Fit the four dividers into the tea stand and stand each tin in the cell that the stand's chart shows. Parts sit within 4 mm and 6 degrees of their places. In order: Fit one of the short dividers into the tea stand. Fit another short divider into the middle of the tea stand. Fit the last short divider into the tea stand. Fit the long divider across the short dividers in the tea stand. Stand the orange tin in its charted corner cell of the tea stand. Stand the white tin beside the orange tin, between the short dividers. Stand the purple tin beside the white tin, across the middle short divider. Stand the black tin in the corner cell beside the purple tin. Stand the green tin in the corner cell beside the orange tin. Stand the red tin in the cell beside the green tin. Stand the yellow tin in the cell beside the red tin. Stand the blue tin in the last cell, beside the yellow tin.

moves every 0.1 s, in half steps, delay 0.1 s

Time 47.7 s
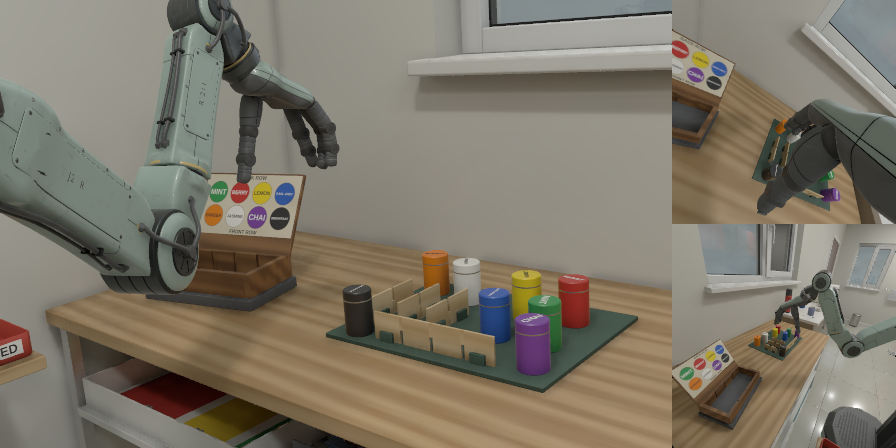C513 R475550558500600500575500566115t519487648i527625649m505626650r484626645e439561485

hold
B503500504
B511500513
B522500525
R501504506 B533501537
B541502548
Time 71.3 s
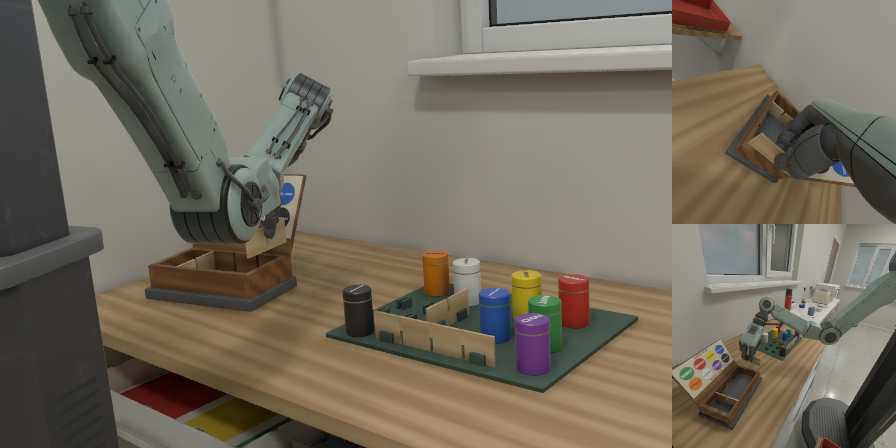C513 R458585606507599514416498554000t519547648i530565650m508564649r486551567e457553507

R414500558502494501500
R422502554502494501500
R435506546502494501500
R456514532
R474520518
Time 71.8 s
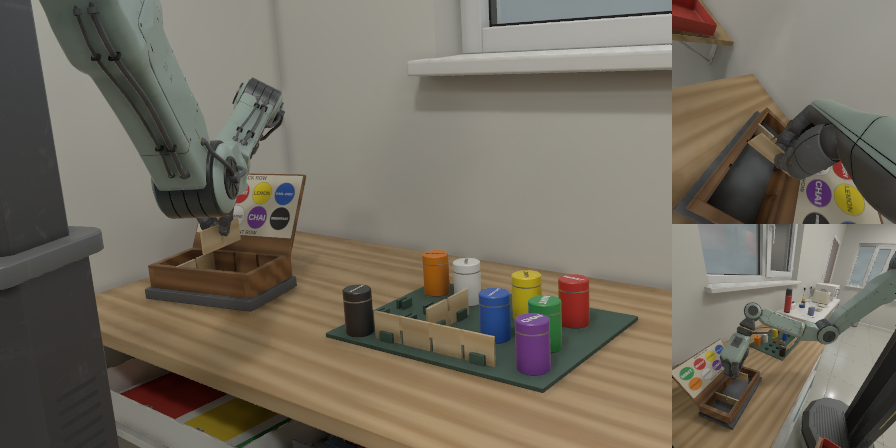C513 R437586620505599514413498549000t519547648i530565650m508564649r486551567e449546518

R490518507
R499514502
R502508501
R502502501502498501500
hold
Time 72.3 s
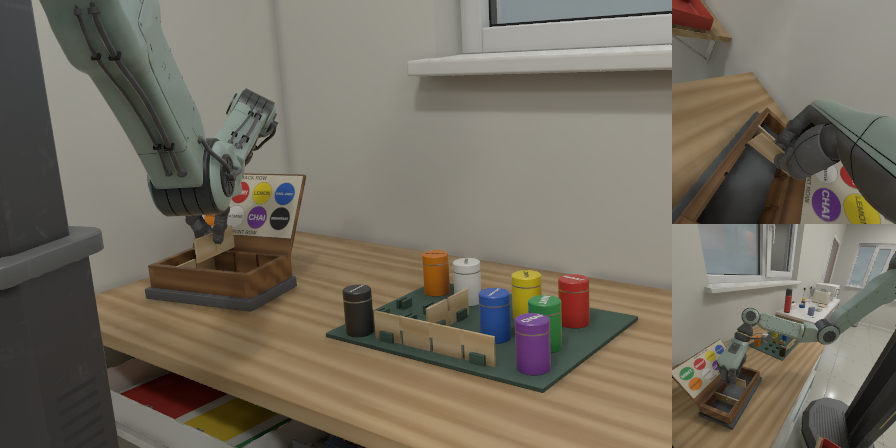C513 R434590622505599515413497549000t519547648i530565650m508564649r486551567e448545519

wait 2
Rt501516494i499490496m499492496r500501500
R500502500
R501506498500502500500
R503510500
R503510500
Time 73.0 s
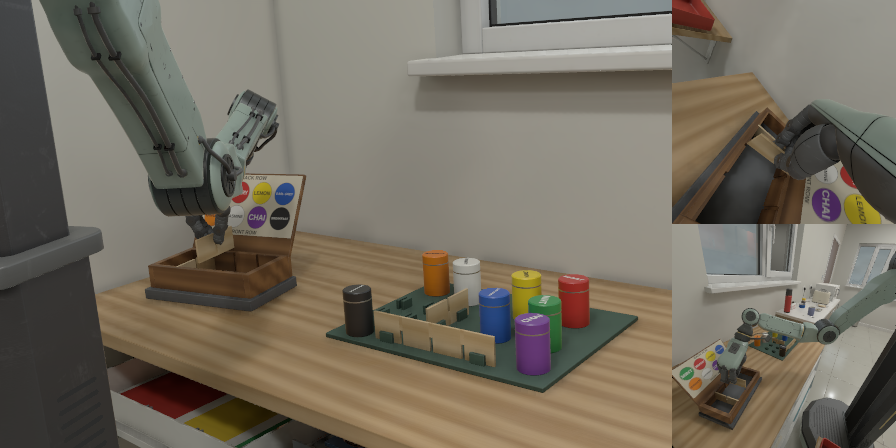C513 R435591622505599515413497549000t519547648i531564649m508565649r486552567e448545519

R500508500
R500508500
R500508500
R500508500
R500508500
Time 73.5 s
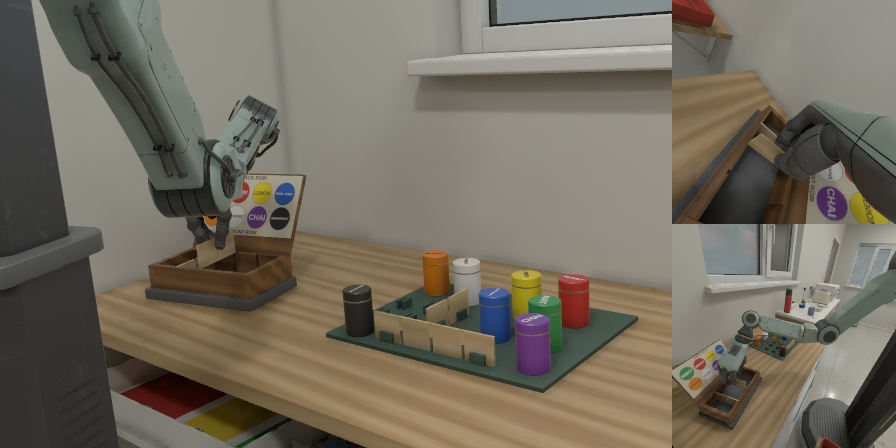C513 R435593622505599515413497549000t519547648i531564649m508565649r486552567e448546519

R501506498
hold
hold
hold
hold
R500494500
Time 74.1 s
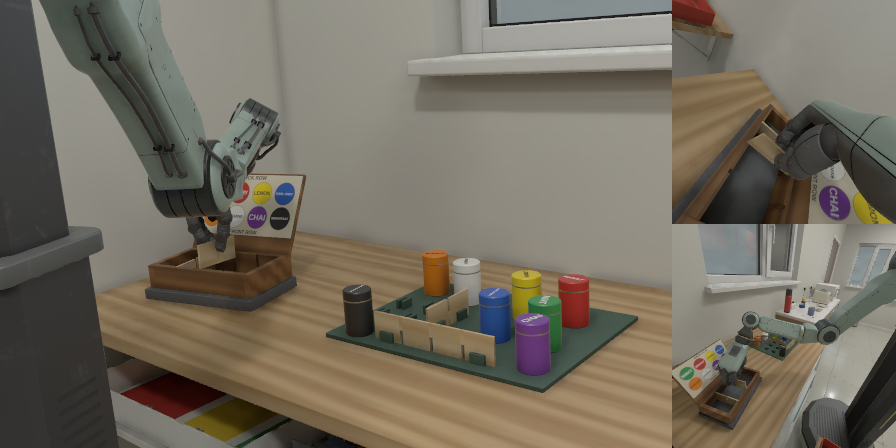C513 R435594622505599515413497549000t519547648i531564649m507565649r486552567e448546519

R500486500
R500480500
R500480500
R500486500
hold
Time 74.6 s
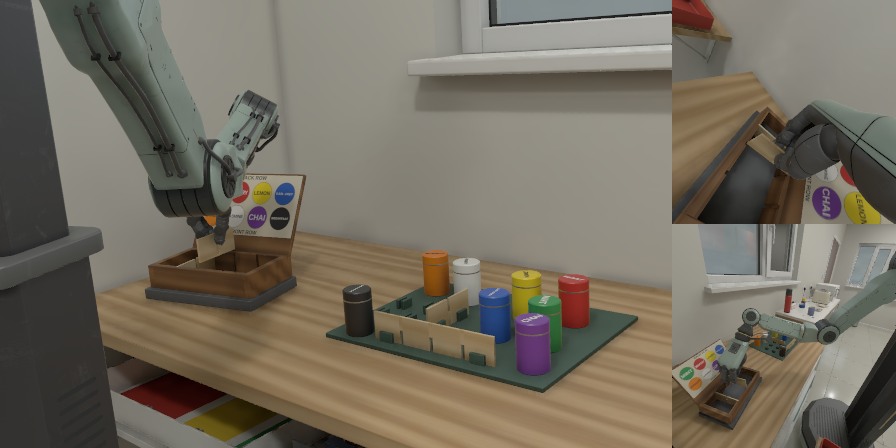C513 R435590622505599515413497549000t519547648i531564649m507565649r486552567e448546519

hold
hold
hold
R498502499507506500500
R498504499512510501500
R498508499510506500500
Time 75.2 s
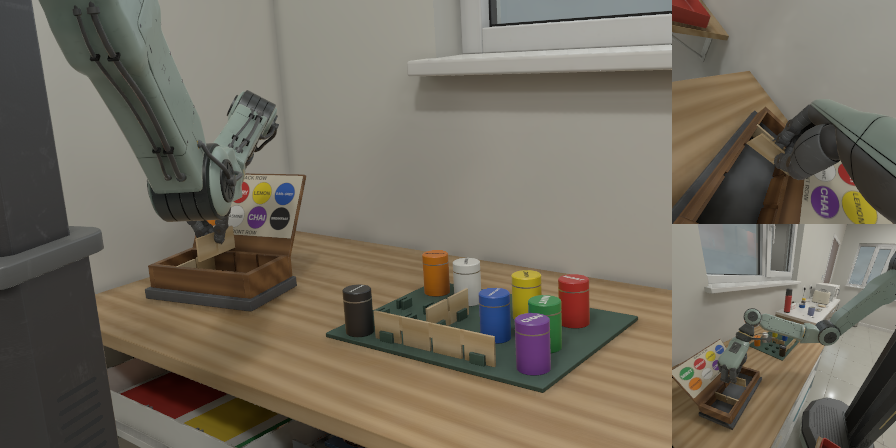C513 R435591622505598518414495551000t519547648i531564649m507565649r486552567e448547517

R500510500
R500512500
R500510503
R500508500
R500506500
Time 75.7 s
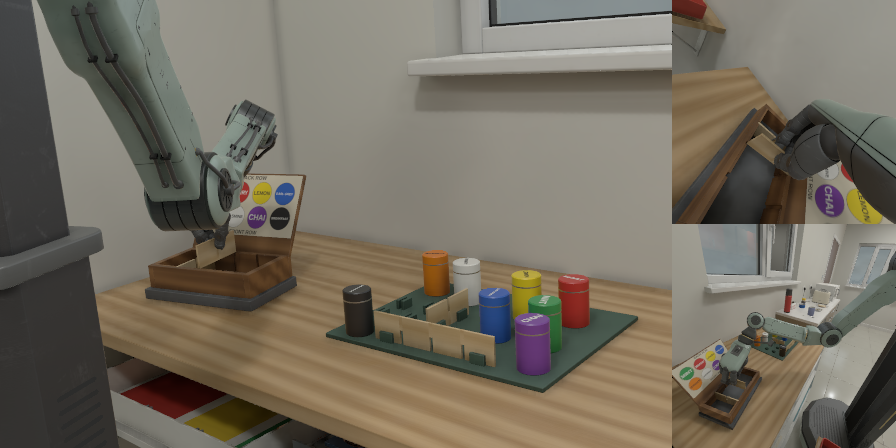C513 R435593622505598521415493552000t519547648i531564649m507565649r486552567e447549514

R500506500
R500508500
hold
hold
hold
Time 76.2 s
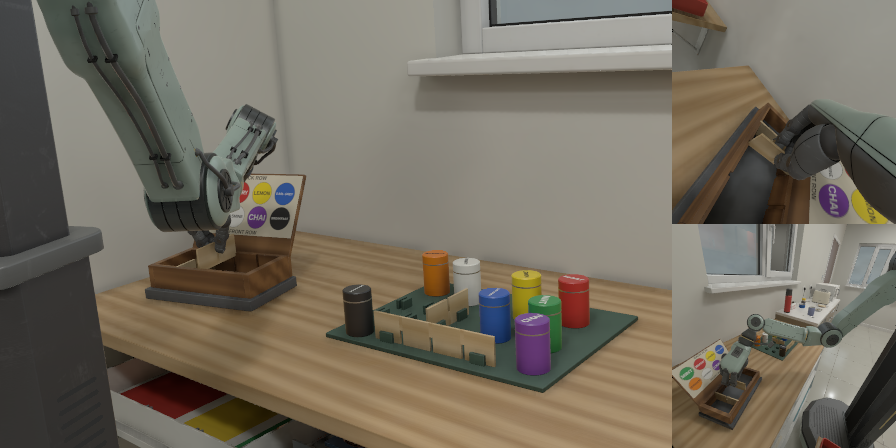C513 R435595622505598521415493552000t519547648i531564649m507565649r486552567e447549514

Rt502516494i497490496m500492496
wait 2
R500510500
R500520500
R500526500
R500530500
R500530500
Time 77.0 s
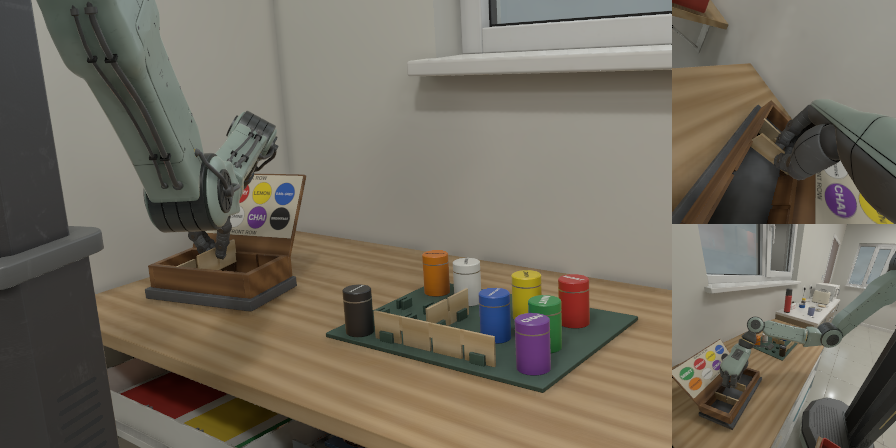C513 R435599622505598521415493552000t519547648i530564649m508565649r486552567e447549514

R500522500
R500516500
R500510500
R500504500
hold
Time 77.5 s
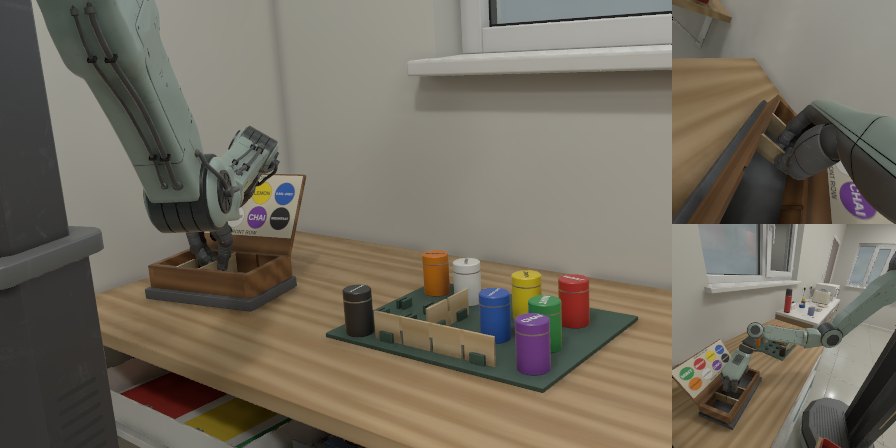C513 R435604622505598521415493552000t519547648i530564649m508565649r486552567e447550514

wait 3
Rt501508497i499495498m500496498
R500500500t501500500i500499500m500499500
Rt500499500i500501500m500501500
Ri500501500
R500500500t500500499i500501500m500501500
R500494500t500499500i500501500m500502500
R500480500t500496500i500506500m500506500r500500501
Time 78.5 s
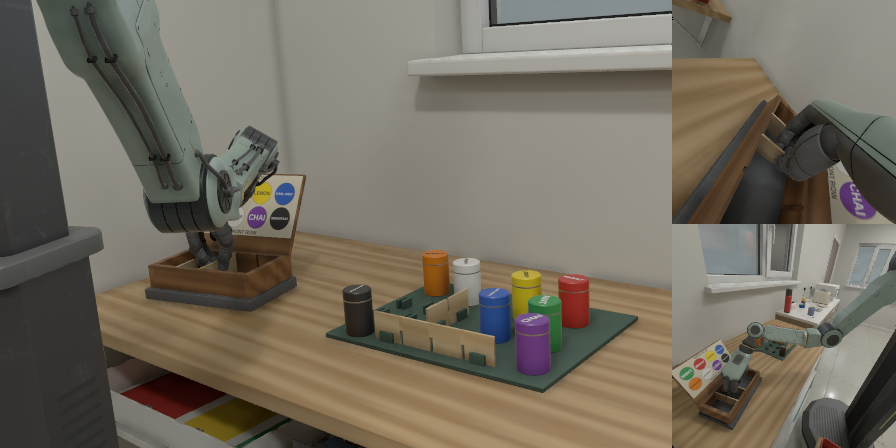C513 R435604622505598521415493552002t519544648i530565650m508566650r486552567e447550514

R504462498t500498500i500504500m500504500r500498503
R517444488500502500500t500495500i500506500m500505500r500498505
R534436475501504498500i500505500m500504500r500499506
R559456459500504497500t500497501r500499507
R577482445500504497500r500499506
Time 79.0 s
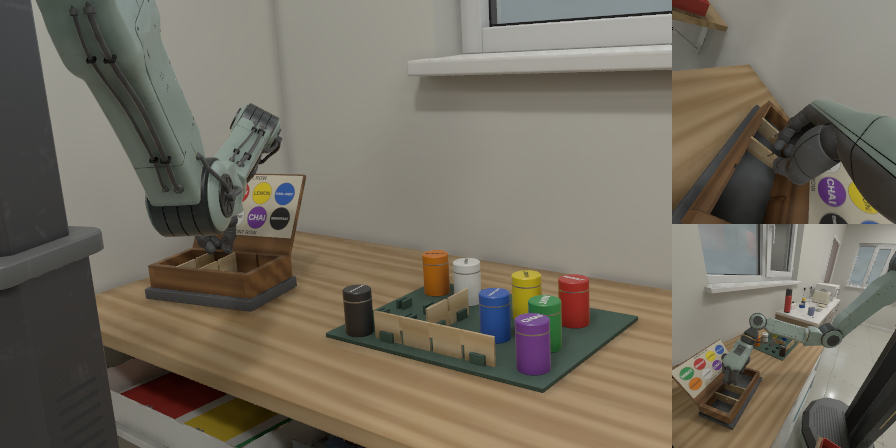C513 R438593620506597522416493554013t519540648i530572649m508573650r486550572e448551511

R586498440500504497500r500498505
R589502439500504497500t501499500r500499503
R587502438500504497500
R584502438500504497500
R587502438500504497500
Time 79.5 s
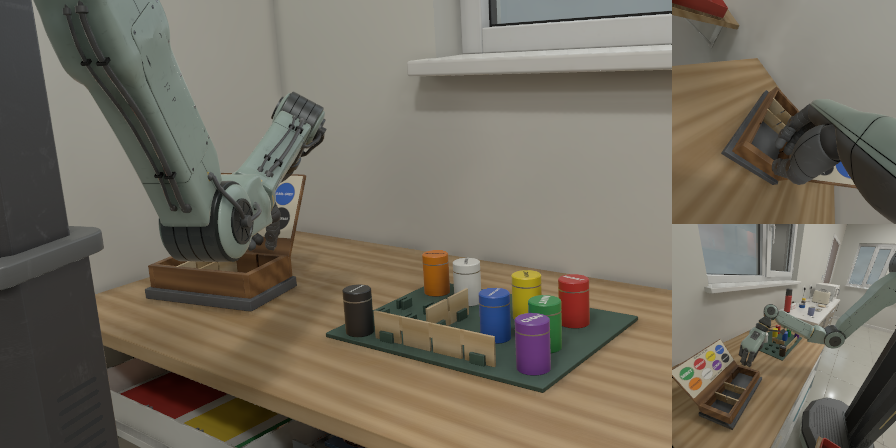C513 R461590603509597522418495557017t519538649i530574649m508574650r486548579e455557500

R589502439500504497500
R588502441498504496500
R588500441499506494500
R587500438
R586502437500504497500
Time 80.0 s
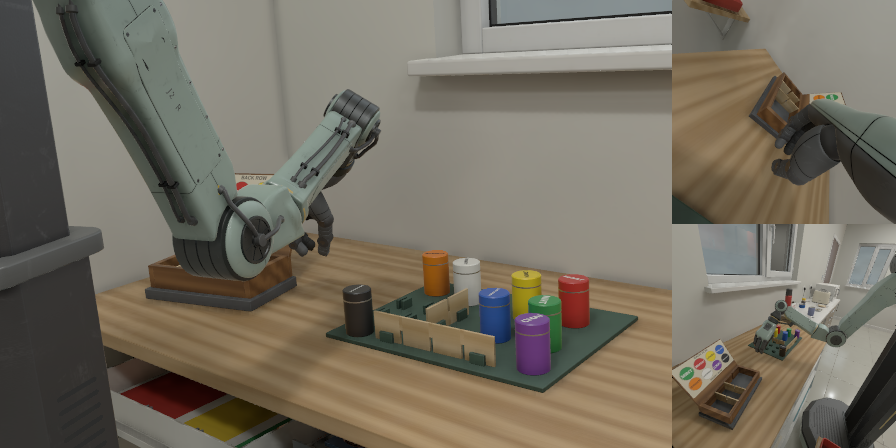C513 R485590587513596523420497560018t520537649i530574649m508574650r486548580e461560490

R586502440500504497500
R588502441501504496500
R588500441501506496500
R586500440498506496500
R586502440498504496500
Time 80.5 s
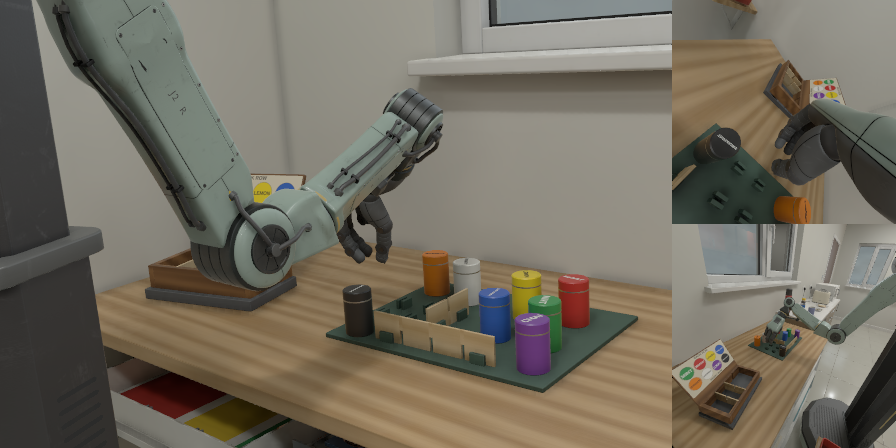C513 R509590570516596524423497563018t520537649i530574649m508574650r486548580e468560483

R583504440500504497500
R577512445500504497500
R564522456500504497500
R543528470500504497500
R522530484
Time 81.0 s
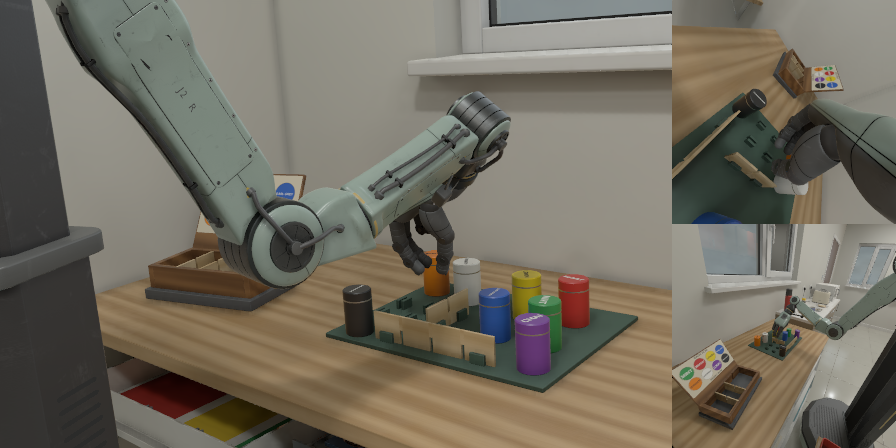C513 R531593554519595523425499566018t520537649i530574649m508574650r486548580e476559479

R509526494
R501518498500500497500
R500508500
R500502500
hold
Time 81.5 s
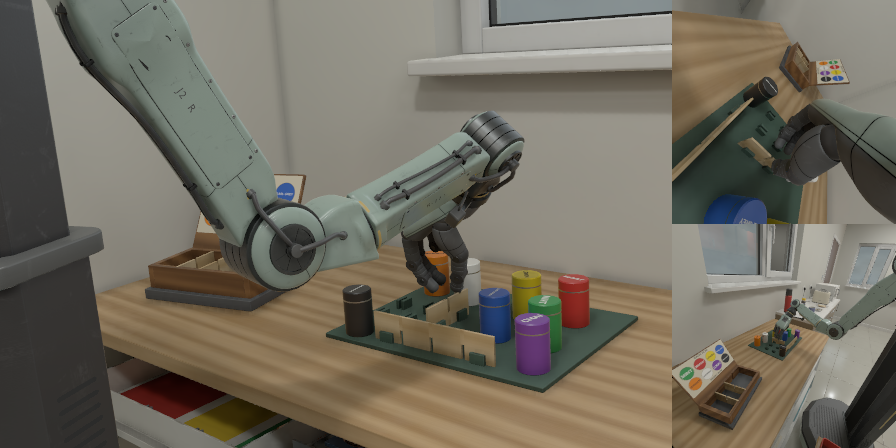C513 R534599552521595523426500567018t520537649i530574649m508574650r486548580e476559478

hold
hold
R500514500
R500528500t500502500m500499500
R500534500t500505500i500497500m500495500
R500530500
